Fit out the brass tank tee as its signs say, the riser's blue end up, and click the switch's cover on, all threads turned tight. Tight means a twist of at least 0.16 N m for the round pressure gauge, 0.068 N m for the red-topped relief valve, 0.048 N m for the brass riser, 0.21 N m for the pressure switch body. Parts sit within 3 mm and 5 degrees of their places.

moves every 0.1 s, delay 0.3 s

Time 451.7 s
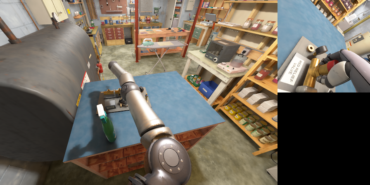C543 R481616398500600500598500481016t504525603i519554605m502554605r490548602e487571332 E443543

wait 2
R501498498500499500500t514521492i498488496m501492497e512489505
R501499497500496500500t506507499i499496499m500497499e527480509
R501499497500495501500t500499500i500501500m500501500r500501500e527480508
R501499497500497501500t500498500i500502500m500502500r500503500
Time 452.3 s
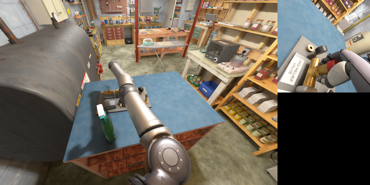C543 R481616398500600500598500481016t505525603i519554605m503554605r490548602e487571332 E443543

R501499497500499500500t501497500i500503500m500503500r500504500
R501499497500497500500t501496500i500504500m500504500r500505500
R502499498500487500500t504488501i499513500m500511500r500514500
R502499498500476500500t506488501i498516500m500511500
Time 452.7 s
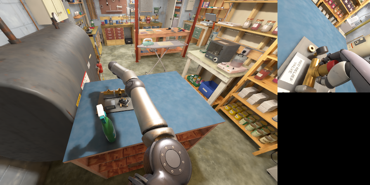C543 R481616398500600500599500487021t504523603i519556605m503556606r490550602e494565334 E443543

R501499498500469500500t506492501i499509500r500511500
R500498498500468501500i499501500r500507500
R500492498500477501500t502499500i500497500m501501500
R501483499
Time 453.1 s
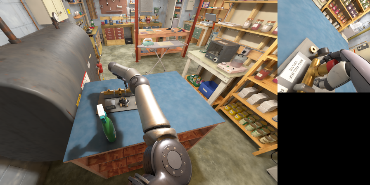C543 R481616397500600500600500505044t509512604i518571605m503567606r490564602e504559336 E443543

R501470499t501500500
R502460499500499500500e504489498
R507459500501494500500
R516465501500488500500
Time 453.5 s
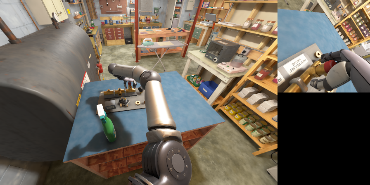C543 R481613397499600500595501530046t512510604i518569605m503569606r490569602e511555336 E443543

R526479503500484500500
R532493504500481500500
R535505505500480500500
R534512505500480500500
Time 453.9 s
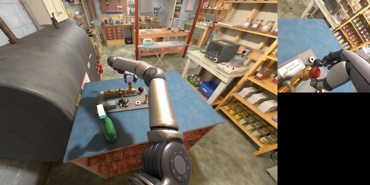C543 R484599398499600500592501539046t512510605i518569605m504569606r490569602e519552335 E443543

R530519504500480500500
R524525503501480500500
R516527501501482500500
R509525500500485500500
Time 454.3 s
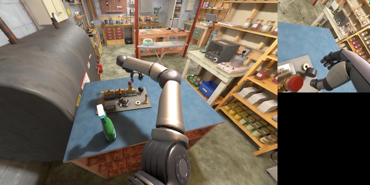C543 R496601400499600500580501560046t512510605i518569605m504569606r490569602e536558333 E443543

R504517499500490500500
hold
hold
hold
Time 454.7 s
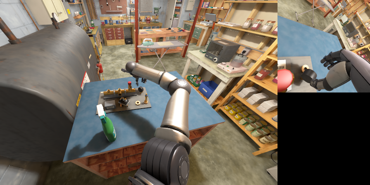C543 R501610401500600500565500576046t512510605i518569605m504569606r490569602e544567331 E443543

R501506499500501500500t501504500i500496500m500495500r500496500
R502513498t501505500i500495500r500495500
R502521497t500501500i500499500m500499500
R502523497500501500500t500508499i500496499m500498499
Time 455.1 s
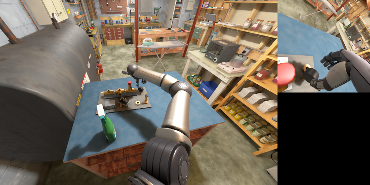C543 R501612401500600500563500578046t512510605i518568605m504568606r490569602e544567331 E443543

R501522498t500502500i500498500
R501517499t501506499i500496499m500497499
R501510499t500499500i500500501m500499500
Rt500498500
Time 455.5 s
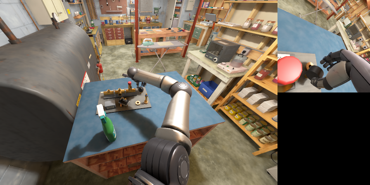C543 R502619400500600500564500577035t513516604i518563605m504564605r490564602e544568331 E443543

hold
hold
R500499499500501500500t500503500i500494499m500497500r500496500
Rt500504500i500493499m500496500r500495500
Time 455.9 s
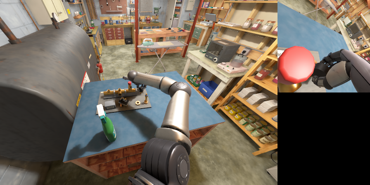C543 R502623400500600500564500577034t513516604i518563606m504563605r490564602e544568331 E443543

Rt500504500m500496500r500495500
R501499499t500504500i500496500m500496500r500495500
Ri500496500m500496500r500495500
Rt500503500i500496500m500496500r500495500
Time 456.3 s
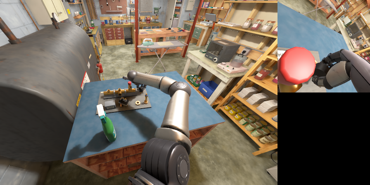C543 R502623400500600500565500576026t513519604i518557605m504559605r490559602e543568331 E443543

Rt500503500i500496500m500496500r500495500
Rt500504500i500496500m500496500r500495500
R501500499500501500500t500499500i500501500m500496500r500494500
Ri500501500m500496500r500499500
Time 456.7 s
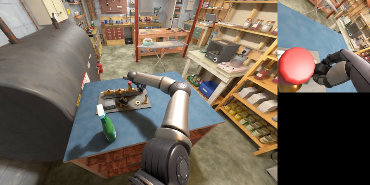C543 R502623400500600500565500576019t513522604i518553605m504554605r490553602e543568331 E443543

Rm500495500
R501498499t499502500i500499500m500501500r500499499
R501490499500499500500t500511498i499495499m500499499
R500480499501497500500t501519495i499491497m500497498r500497499
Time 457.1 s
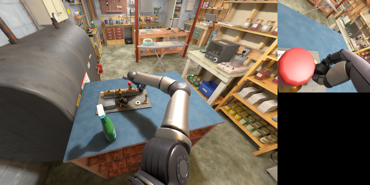C543 R502623400500600500565500576019t513520604i518553605m504550605r489551603e543568331 E443543

R499464499501493500500t502522493i499489496m500493497
R498451498501488500500t501520493i500488496r501497499
R493442497500483500500t501520493i500487496m500492497
R487439497500481500500
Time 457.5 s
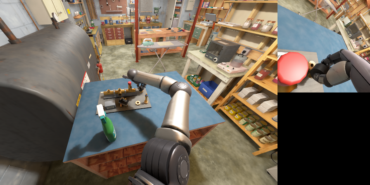C543 R502617400500600500563500578015t513524604i517552605m503551605r489550602e545568330 E443543

R477442495500480500500r500497499
R467449493500480500500m501493497
R455461491500480500500
R447474490500480500500
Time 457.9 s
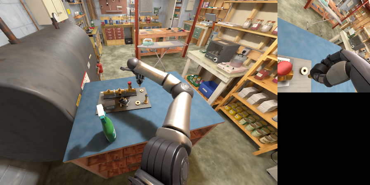C543 R497596399500600500544500590014t514524604i518551606m503550605r490549602e545567330 E443543

R441486489500480500500e471472505
R439494489500480500500
R438499489500480500500
R438501489500480501500
